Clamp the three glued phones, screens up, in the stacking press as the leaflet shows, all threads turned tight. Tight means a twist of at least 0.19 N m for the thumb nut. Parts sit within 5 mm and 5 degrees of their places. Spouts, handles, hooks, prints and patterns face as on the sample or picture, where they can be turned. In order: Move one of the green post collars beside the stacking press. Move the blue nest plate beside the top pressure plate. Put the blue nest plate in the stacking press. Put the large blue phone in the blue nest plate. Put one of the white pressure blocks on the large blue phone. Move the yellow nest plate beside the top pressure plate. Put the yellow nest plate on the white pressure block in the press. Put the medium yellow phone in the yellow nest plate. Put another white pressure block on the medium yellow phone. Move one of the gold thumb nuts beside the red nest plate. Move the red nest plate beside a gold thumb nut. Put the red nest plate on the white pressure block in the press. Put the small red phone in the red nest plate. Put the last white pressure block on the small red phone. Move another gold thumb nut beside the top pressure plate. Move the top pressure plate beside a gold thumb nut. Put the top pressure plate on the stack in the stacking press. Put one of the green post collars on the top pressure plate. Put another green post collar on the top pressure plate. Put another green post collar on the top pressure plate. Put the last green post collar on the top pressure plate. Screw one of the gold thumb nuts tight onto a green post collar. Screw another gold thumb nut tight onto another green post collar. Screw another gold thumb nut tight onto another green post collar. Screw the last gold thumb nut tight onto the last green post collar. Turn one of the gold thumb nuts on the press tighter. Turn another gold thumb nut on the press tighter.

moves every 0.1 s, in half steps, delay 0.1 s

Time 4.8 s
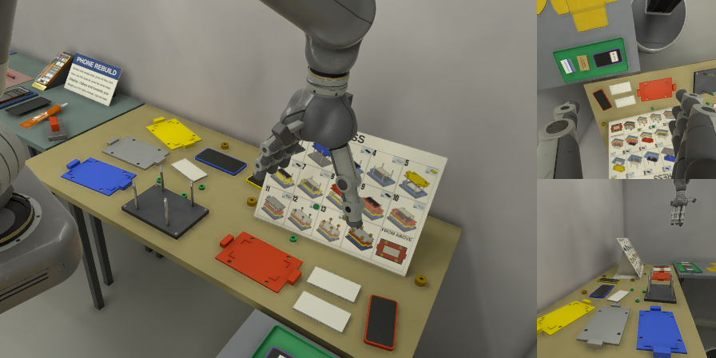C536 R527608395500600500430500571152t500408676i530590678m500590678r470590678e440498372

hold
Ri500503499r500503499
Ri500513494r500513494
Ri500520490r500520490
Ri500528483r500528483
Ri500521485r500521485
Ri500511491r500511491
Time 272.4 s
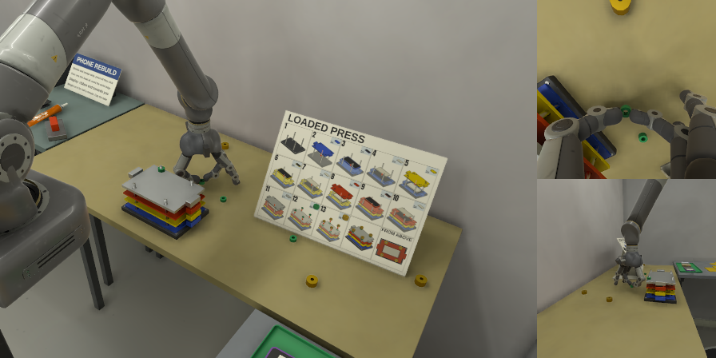C536 R465692509501600501591498542009t500482659i530595676m500514660r470595676e431542461

R501476498
R502456494
R501440484499502502500
R500428466
R499426446499502502500
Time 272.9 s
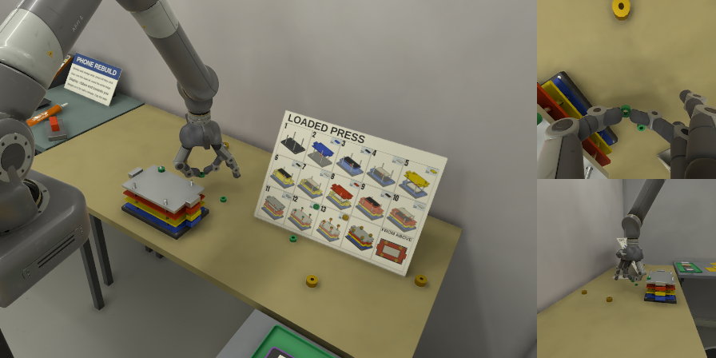C536 R466681506501600501591499541009t500482659i530595676m500514660r470595676e429532455

R495430431499500504500
R492436424
R493446429498500503500
R492458441498498503500
R494482457
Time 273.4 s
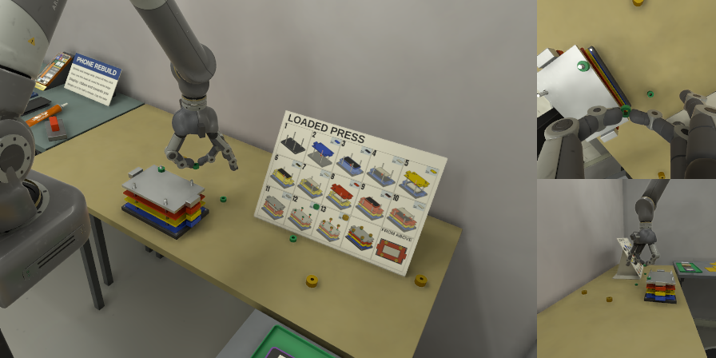C536 R464663488499600501591501541009t500482659i530595676m500514660r470595676e427515439

R498502472
R499514487
R499518494497500500500
R500514497
R500506500
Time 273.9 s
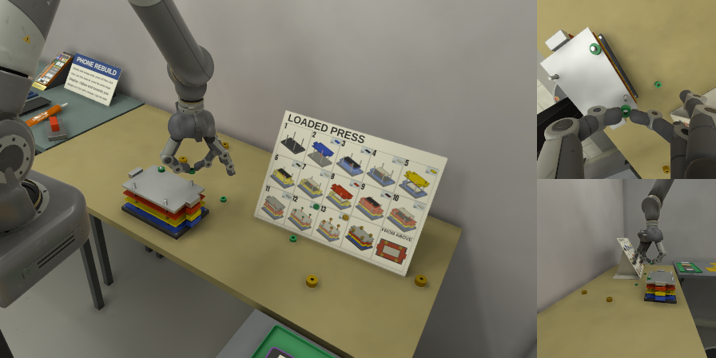C536 R463664482498600500591502542009t500482659i530595676m500514660r470595676e428515438

hold
hold
R498506503
R498512506
R498520506
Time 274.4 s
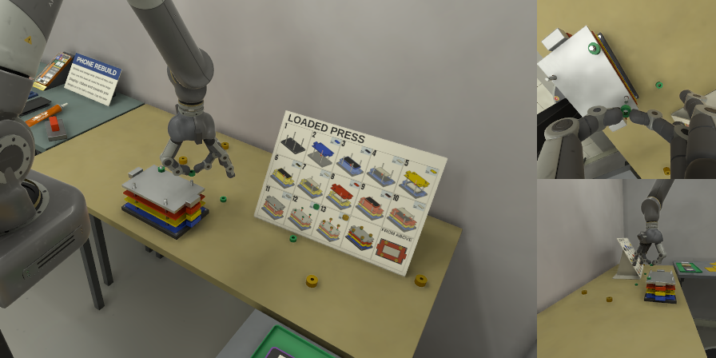C536 R463666482498600500591502542009t500482659i530595676m500514660r470595676e428515439

R499526504
R500522503
R500514500
R500508500
R500508500
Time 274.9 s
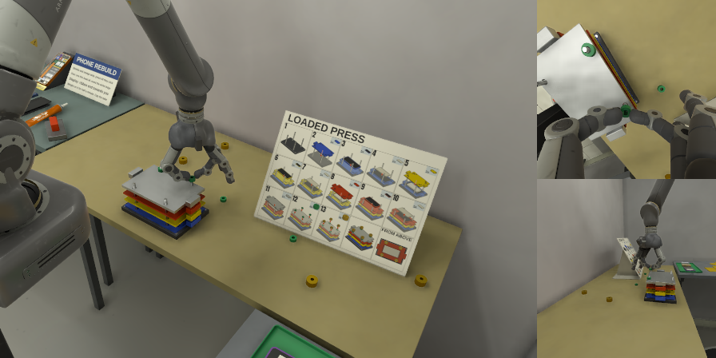C536 R463671483498600500591502542009t500482659i530595676m500514660r470595676e430519442

hold
hold
hold
R498506499
R500512500
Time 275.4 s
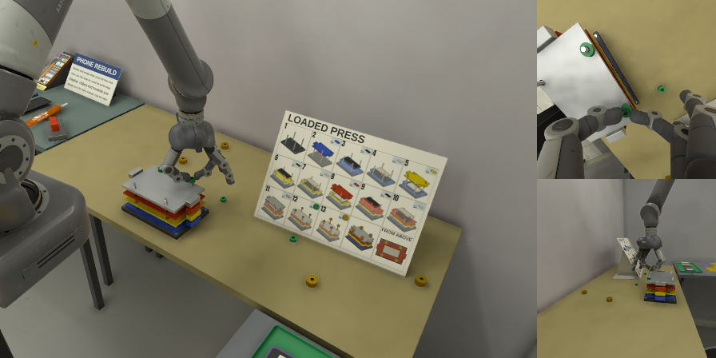C536 R463673483498600500591502542009t500482659i530595676m500514660r470595676e430520443

R500514500
R500512500
hold
hold
hold
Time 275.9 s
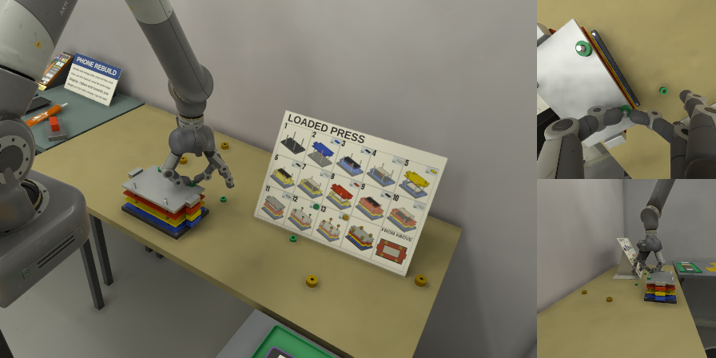C536 R463675483498600500591502542009t500482659i530595676m500514660r470595676e431521444

Rt500505497m500493496
Rt500499500m500499500
Rt500498500m500501500
Rt500497500m500503500
Rt500495500i500504498m500506500r500504498
Rt500494500i500515492m500507500r500515492
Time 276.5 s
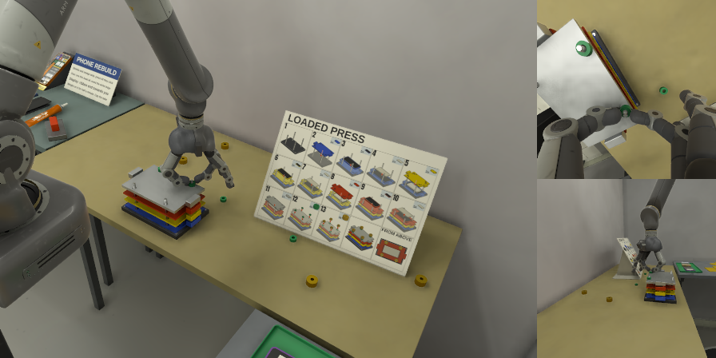C536 R463675483498600500591502542015t500479659i530596676m500517660r470596676e431521444

Rt500496499i500520489r500517491
Ri500519488r500516490
Ri500513490r500515489
Ri500506495r500512491
Ri500505496
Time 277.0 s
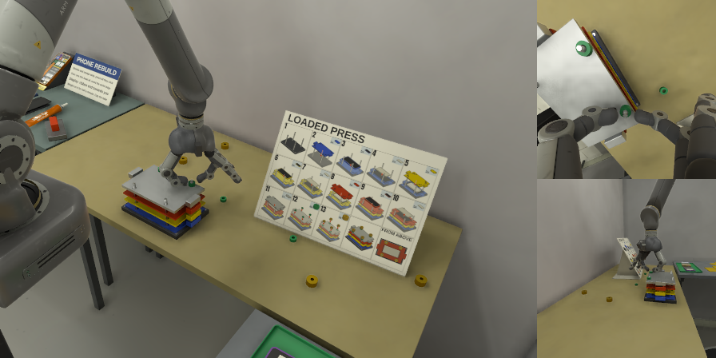C536 R463675483498600500591502542023t500475658i530617663m500522660r470619662e431521444

Rr500503497
Ri500505496
Ri500504496r500503497
Ri500503497r500503497
R500494500i500503497
R500482500i500505496
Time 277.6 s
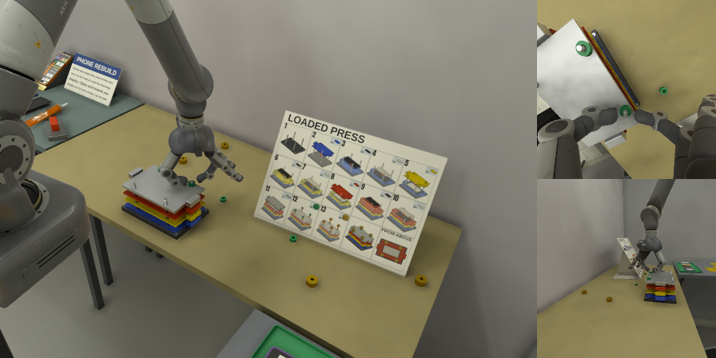C536 R462675483498600500591502542024t500475658i530621660m500522660r470621660e431521444

R503466500500494500500r500503497
R508450503500486500500i500502498
R511456505500474500500t500498500m500502500r500503497
R516478511502460501500r500503497
R521502515502446501500m500502500
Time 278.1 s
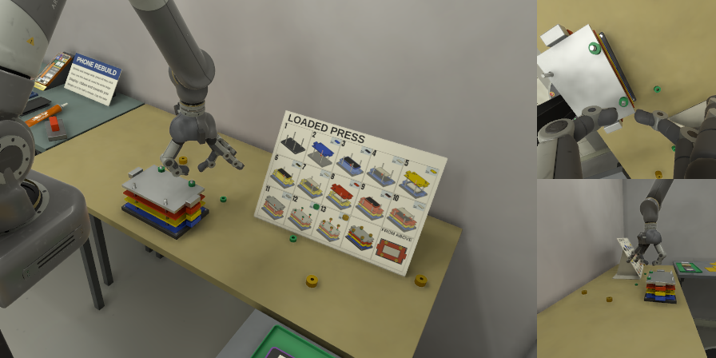C536 R464665484498600500583501555025t500474658i530625657m500523660r470619662e431516438

R526516518500434500500r500506494
R528522519501426498500
R530526521503422500500
R531528519503420500500
R529530518503420500500
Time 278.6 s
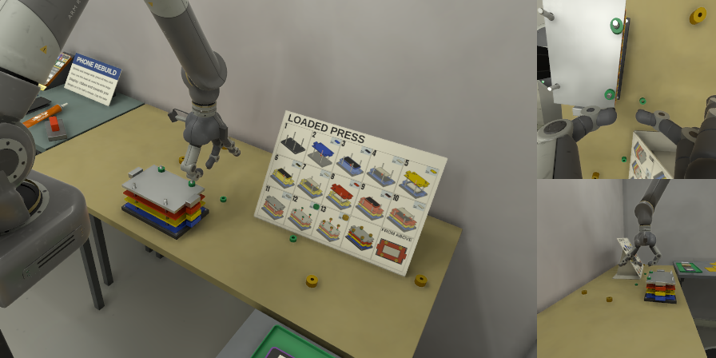C536 R472670489498600500530501595028t500473658i530625657m500524660r470619662e443523439

R526534518503420500500
R526536518503420500500
R526536515504422498500
R524536514502428497500
R518536513501440498500
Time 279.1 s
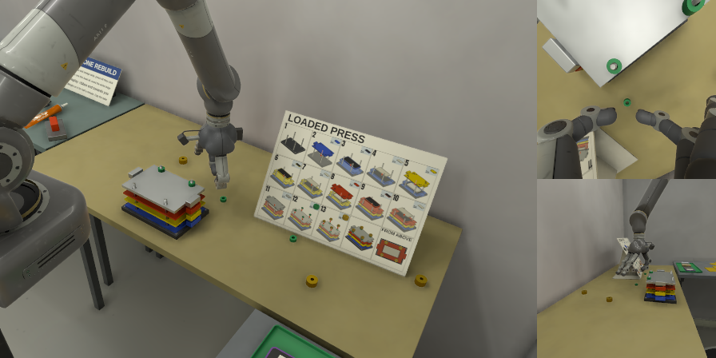C536 R479680494498600501456499590028t500473658i530625657m500524660r470619662e456533440

R513538509501454498500
R509536504503470500500
R503528502503486500500
R502518501501496498500
R502510501500498500500
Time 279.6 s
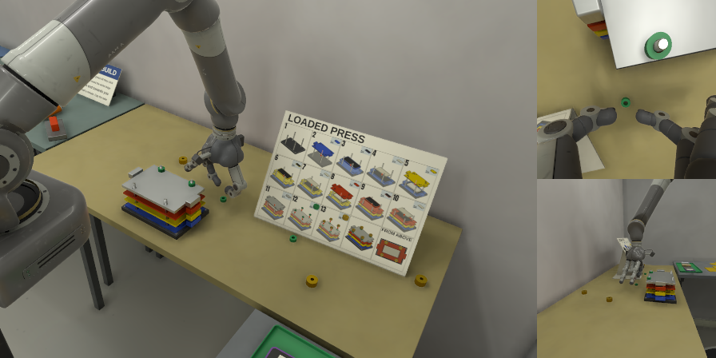C536 R482689496499600501430498571028t500473658i530625657m500524660r470619662e461540442

hold
hold
hold
hold
R500508500
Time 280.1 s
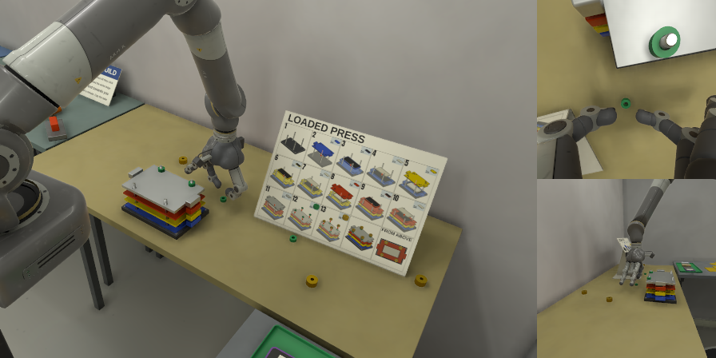C536 R482690496499600501430498571028t500473658i530625657m500524660r470619662e462540442

R500516500
R500526500
R498532499501500498500
R500526500
R500516500
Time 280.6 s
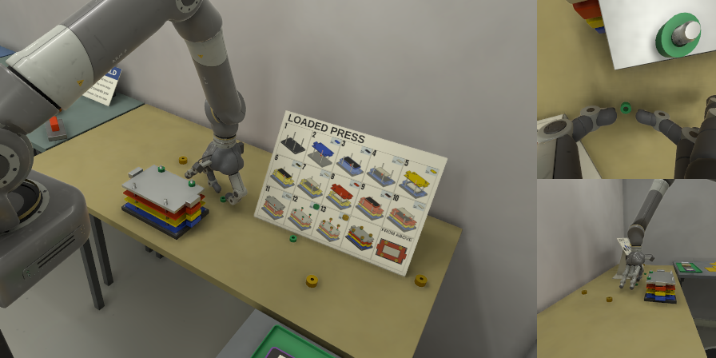C536 R482696496499600502430498571028t500473658i530625657m500524660r470619662e462545444

R500508500
R500502500500500500500
hold
hold
Rt500505501m500495500
hold
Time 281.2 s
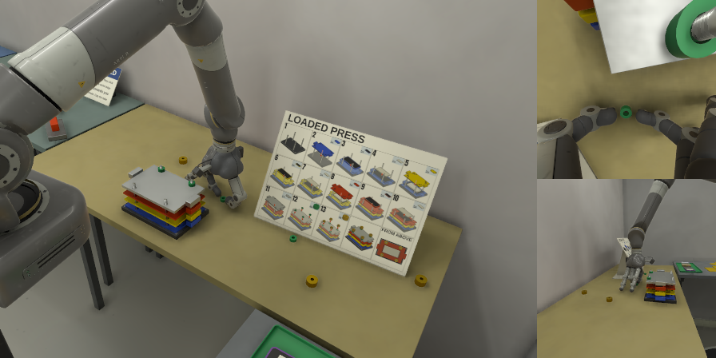C536 R482697496499600502430498571026t500474658i530625657m500524660r470619662e463546445

Rt500505500m500495500
Rt500504500m500495500
Rm500495500
Rt500503500m500495500
Rt500504500m500495500
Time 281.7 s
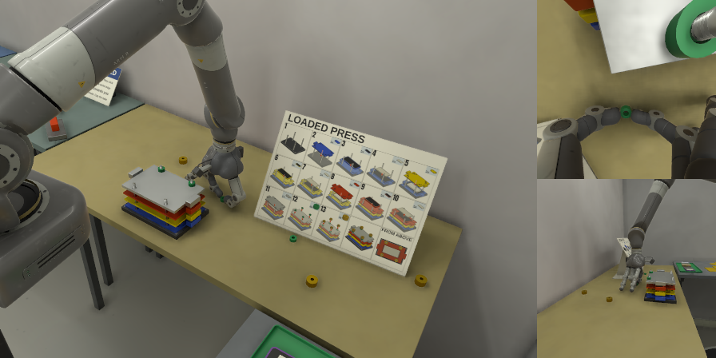C536 R482697496499600502430498571013t500480659i530625657m500516660r470619662e463545445

Rt500501499m500498499
Rt500502498i500498502m500495497r500505496
Ri500495505r500503498
Rt500503498i500494505m500495498r500501499
Ri500496503m500495498r500498501
